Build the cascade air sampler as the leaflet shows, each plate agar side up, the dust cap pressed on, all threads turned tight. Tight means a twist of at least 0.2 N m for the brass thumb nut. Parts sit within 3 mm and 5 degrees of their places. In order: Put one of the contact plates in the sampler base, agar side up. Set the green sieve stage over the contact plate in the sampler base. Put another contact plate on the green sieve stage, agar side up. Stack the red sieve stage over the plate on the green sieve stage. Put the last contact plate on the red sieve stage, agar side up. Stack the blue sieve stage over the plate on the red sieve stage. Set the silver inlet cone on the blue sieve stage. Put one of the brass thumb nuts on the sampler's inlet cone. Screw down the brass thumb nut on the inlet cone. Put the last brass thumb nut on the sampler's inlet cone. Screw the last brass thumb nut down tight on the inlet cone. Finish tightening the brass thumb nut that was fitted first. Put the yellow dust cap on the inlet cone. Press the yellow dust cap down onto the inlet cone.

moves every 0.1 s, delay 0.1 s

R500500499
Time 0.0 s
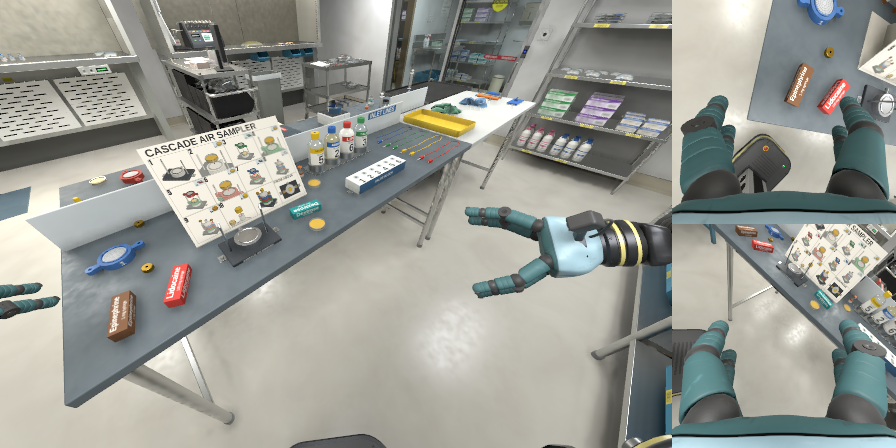C542 R560571314419549533513460591112t519434631i519566631m481566631r481434631e617590236 L376582281482587545553470580112t519566631i519434631m481434631r481566631e387579195

R500498499 L500498500
R500494499e500494500 L500494499e500494500
R500487500e500487500 L500487499e500487500
R501479500e500479500 L500479499e501480499
R501473499e500474501 L500473499e500474501
R500467499e502470502 L500467499e498471503
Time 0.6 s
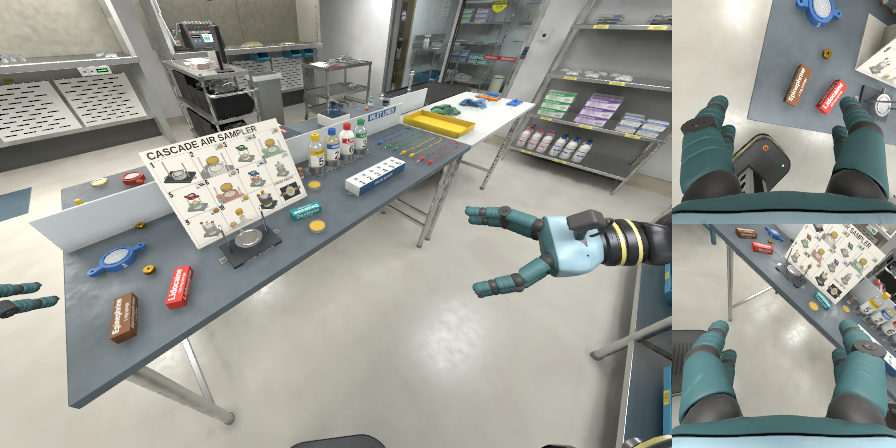C542 R560570314419549533513460591112t519434631i519566631m481566631r481434631e617590236 L376582281482587545553470580112t519566631i519434631m481434631r481566631e386579195

R500467499e502470503 L500466499e497470503
R500470500e501472502 L500470500e499472502
R500471500e500472501 L501471500e499472501
R500472499e500472500 L501472500e500472500
R500473499e500473499 L501473499e501472499
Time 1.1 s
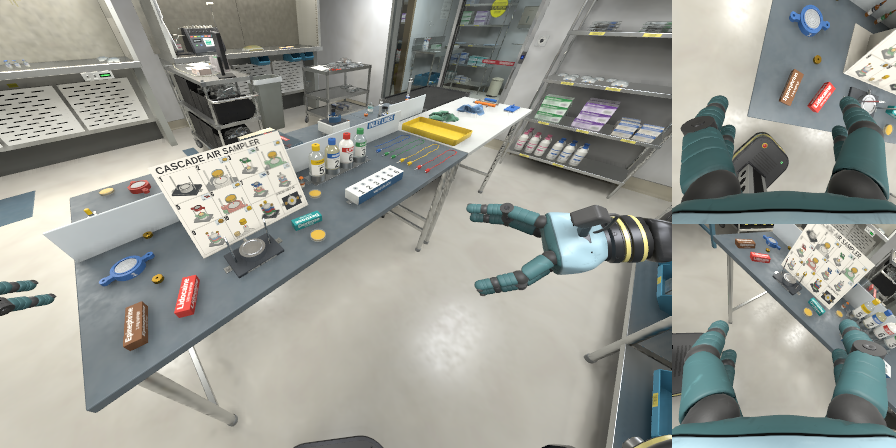C542 R560569314419549533513460591112t519434631i519566631m481566631r481434631e617589237 L376581281482587545553470580112t519566631i519434631m481434631r481566631e386579196

R500473499e500473499 L500473499e501473499
R500473499e500473499 L500473499e501473499
R500472499e500473500 L500472499e500473500
R500473499e500473500 L500473499e500473500
R501474499e500474500 L500474499e500474500
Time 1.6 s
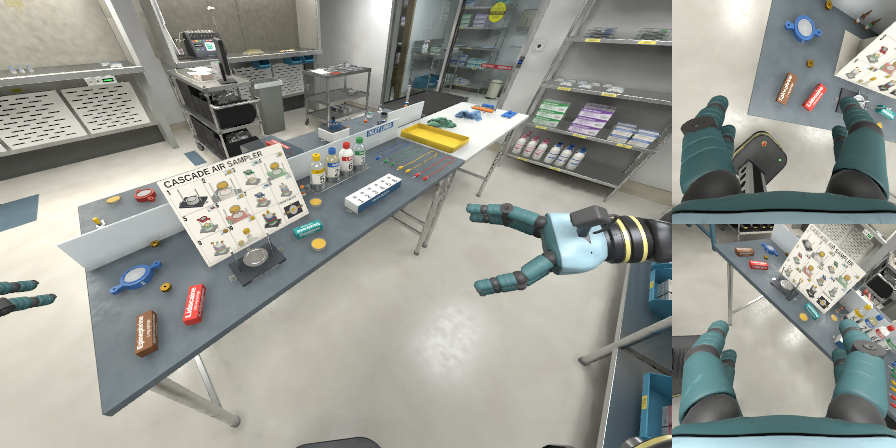C542 R560569313419549533513460591112t519434631i519566631m481566631r481434631e617589237 L376581281482587545553470580112t519566631i519434631m481434631r481566631e386579196

R501474500e500474500 L500474499e500474500
R501475500e499474500 L500474500e501474500
R500473499e499473500 L500473500e501473499
R500474499e499473498 L500474500e502473498
R500478499e498475497 L500478499e503474496
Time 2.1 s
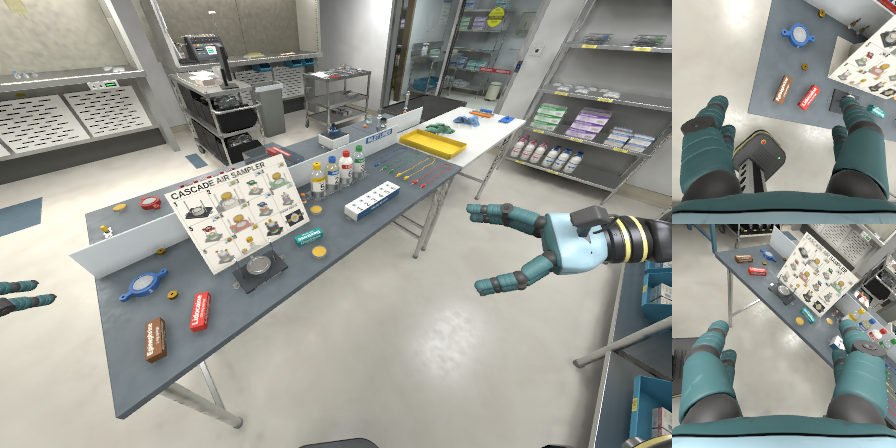C542 R560569314419549533513460591112t519434631i519566631m481566631r481434631e617589237 L376581281482587545553470580112t519566631i519434631m481434631r481566631e386579196

R500485499e498482497 L500485499e503481497
hold
hold
hold
R504508501498505500500t500502500i500498500m500498500r500502500 L510501506503500494500t500498500i500503500m500503500r500497500
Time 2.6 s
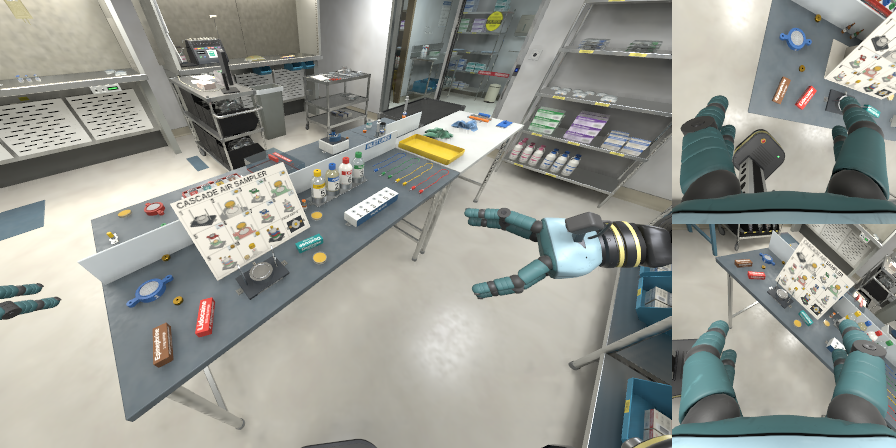C542 R560571313419549533513460591112t519434631i519566631m481566631r481434631e616590236 L376583281482587545553470580112t519566631i519434631m481434631r481566631e387579195

R509519502495511501500t500512500i500488500m500488500r500512500 L520504513506500487500t500488500i500512500m500512500r500488500
R515533504491518502500 L534506523510499477500t500488500i500512500m500512500r500488500
R520544505489524503500t500511500i500489500m500489500r500511500 L544507529513499469500t500489500i500511500m500511500r500489500
R524554506487529505500t500502501i500496501m500496501r500504501 L552504532514497462500t500489500i500511500m500511500r500489500
R527561507485533506500t500515501i500477501m500477501r500523501 L557500533514496457500t500489500i500511500m500511500r500489500
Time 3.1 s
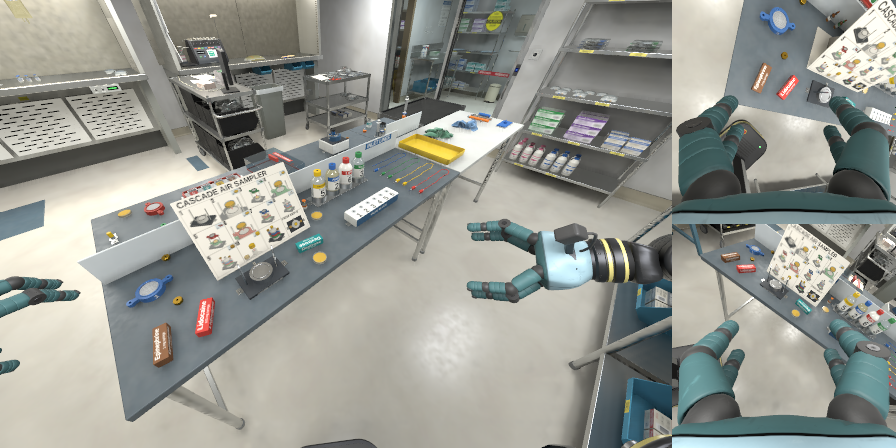C542 R564580315424550542529468590092t519446631i519555632m481555632r481445632e612594229 L385585288499585553544453577093t519554631i519445631m481445631r481555631e387582197

R528564507485535507500t500503499i500497499m500497499r500503499e472510457 L558494531513495453500t500499500i500501500m500501500r500499500e507518505
R528564508485536507500t500501499 L556489528511494451500t500491500i500515500m500515500r500485500
R526560507487533507500t500505499i500492499m500492499r500508499 L552484525508494449500t500496500i500504500m500504500r500496500
R523552506489530507500t500498499i500504499m500504499r500496499 L548479523505493448500t500496499
R518541505491523506500t500498500 L542475522502493447500t500493499i500511499m500511499r500489499
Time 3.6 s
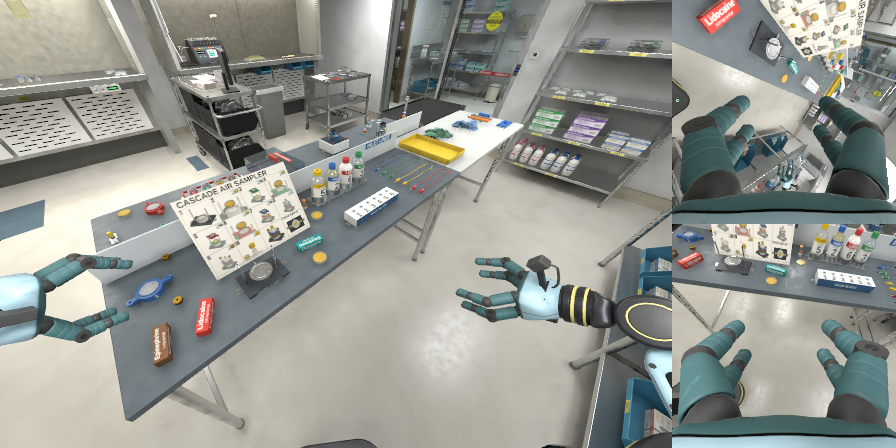C542 R575605319444554563570490571078t519452631i519547631m481547631r481454631e601599212 L408582301542561568498426567067t519542632i519459632m481459632r481541632e389588199

R513530504494518504500 L536472521500492446500t500501500i500499500m500499500r500501500
R508518502496510502500t500498500 L529471519497493445500t500501500
L523470518495493444500i500495500m500495500r500505500
L516471518493493443500
R501500500500501500500 L510473519490493442500
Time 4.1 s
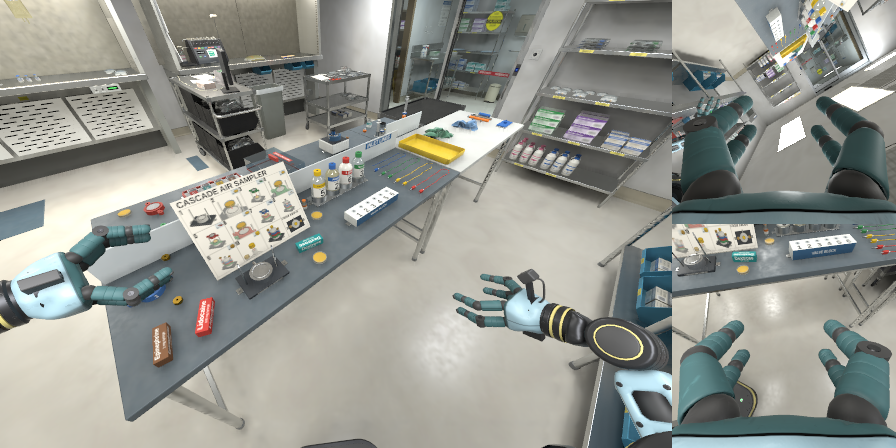C542 R581618321457557570585500553083t519451631i519549631m481549631r481451631e596601208 L423570310565518574441450564067t519542631i519459632m481459632r481541632e394597203

L503477519488494441500
L497482520486495441500
L492488521484496441500
L489495522482496441500
L487503523480496441500
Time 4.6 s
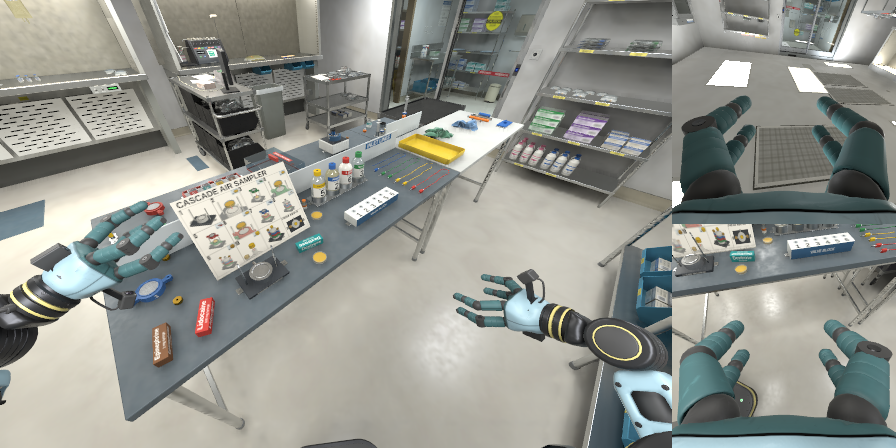C542 R581618321458557570586500552083t519451631i519550631m481550631r481450631e596601208 L424560319556478580423521560068t519542631i519458631m481458631r481542631e400603206

L486511523478497441500
L487521523477497441500
L489530523475498441500
L493540522474498442500
L497548521472498444500
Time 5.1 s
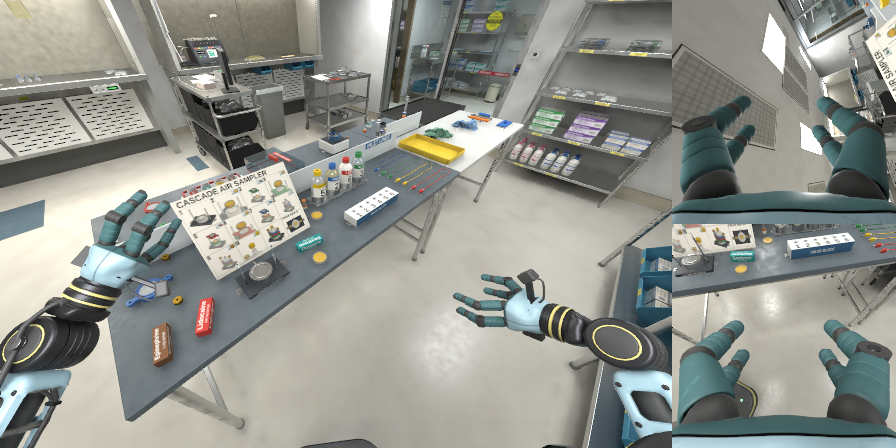C542 R581618321458557570586500552083t519451631i519550631m481550631r481450631e596601208 L418565329528467590470586541068t519542631i519458631m481458631r481542631e400603206

L503555518470498446500
L510560515469498447500
L518565510468498448500
L524568505467498450500
L532569499466498453500
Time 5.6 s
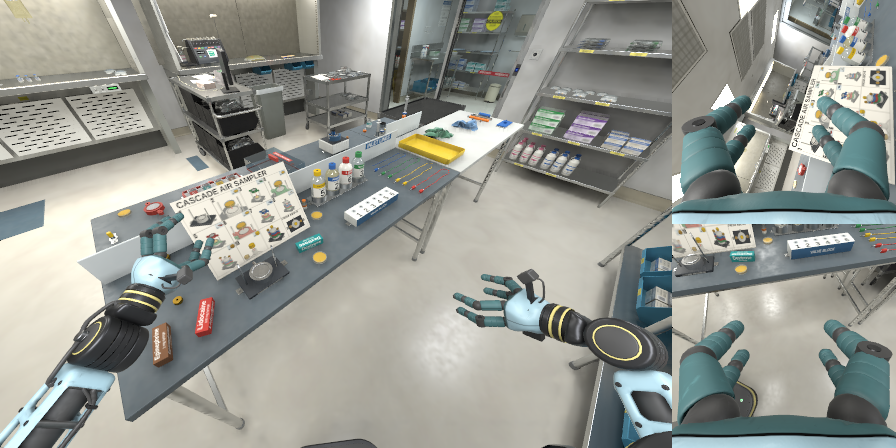C542 R581618321458557570586500552083t519451631i519550631m481550631r481450631e596601208 L419588337508493599544590503068t519542631i519458631m481458631r481542631e396601209

L537568494465498456500e497501514
L543566488465498460500e499502514
L546562482465499463500e501504513
L546555477467499468500e504506511
L543547476470499473500
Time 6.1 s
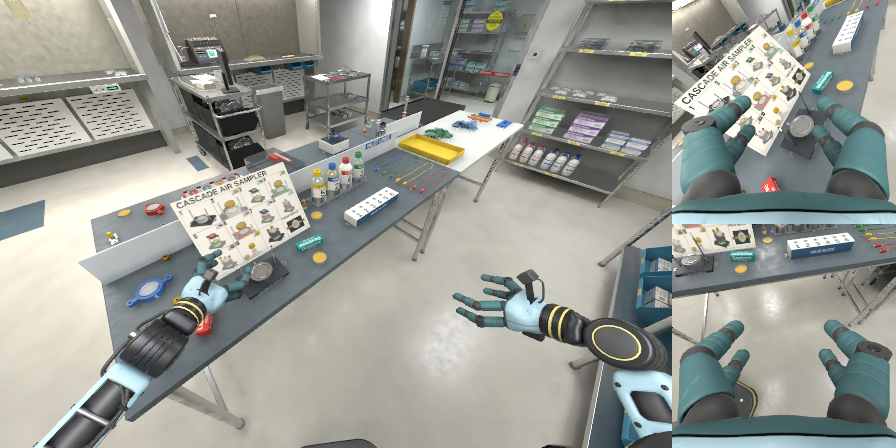C542 R581618321458557570586500552083t519451631i519550631m481550631r481450631e596601208 L435617335512533593588539474068t519542631i519458631m481458631r481542631e396603214

L535535478476500480500
L526526483482500485500
L515514489489501491500
L507506495
hold
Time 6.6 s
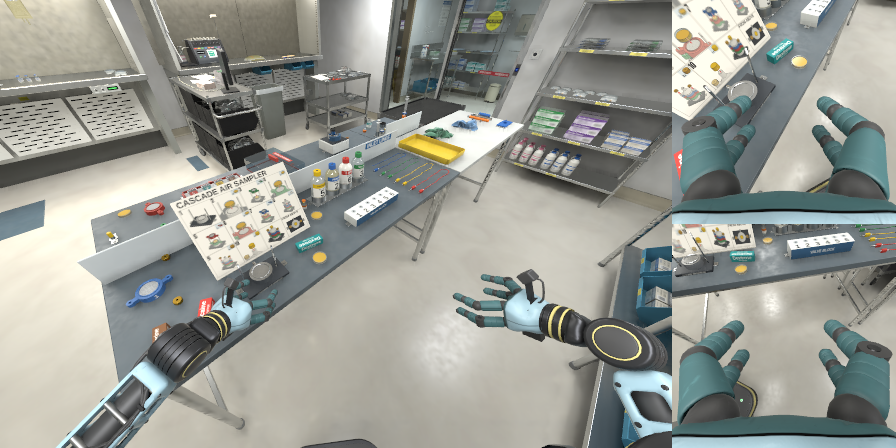C542 R581618321458557570586500552083t519451631i519550631m481550631r481450631e596601208 L449632327525556579595502468068t519542631i519458631m481458631r481542631e399606216

hold
hold
hold
hold
R499499499
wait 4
B499503500
